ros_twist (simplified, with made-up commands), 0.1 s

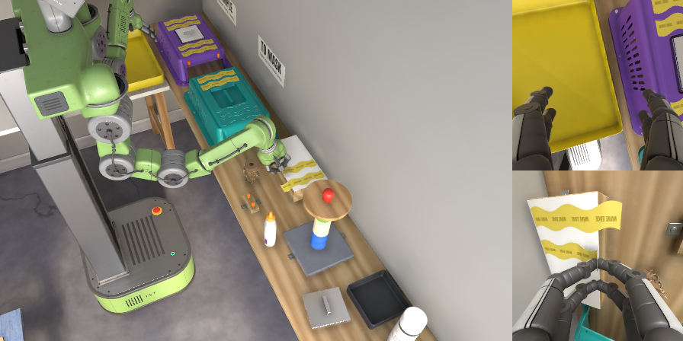R 566 -280 96, 36 14 -92, -93 0 -36, 0, tips 19 -5 146, 18 5 146, -18 3 145, -18 -6 145. L 297 576 160, 14 23 -96, 96 -26 8, 126, tips 18 74 147, 18 -74 147, -18 -74 147, -18 74 147. Base. Camera 79 -1172 1256, 27 59 -76, 91 -41 0

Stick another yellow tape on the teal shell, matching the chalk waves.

right_twist: {linear: {x: 0.073, y: -0.007, z: 0.116}, angular: {x: -0.05, y: -0.23, z: 0.03}}
right_gripper: {position: 0.000}
right_thumb: {thumb_x: 0.000, thumb_y: 0.000, thumb_z: 0.000}
right_index: {index_x: 0.000, index_y: 0.000, index_z: 0.000}
right_middle: {middle_x: 0.000, middle_y: 0.000, middle_z: 0.000}
right_ring: {ring_x: 0.000, ring_y: 0.000, ring_z: 0.000}
left_twist: {linear: {x: 0.000, y: 0.000, z: 0.000}, angular: {x: 0.00, y: 0.00, z: 0.00}}
left_gripper: {position: 0.126}
left_thumb: {thumb_x: 0.000, thumb_y: 0.000, thumb_z: 0.000}
left_index: {index_x: 0.000, index_y: 0.000, index_z: 0.000}
left_middle: {middle_x: 0.000, middle_y: 0.000, middle_z: 0.000}
left_ring: {ring_x: 0.000, ring_y: 0.000, ring_z: 0.000}
cmd_vel: {linear: {x: 0.000, y: 0.000}, angular: {z: 0.00}}
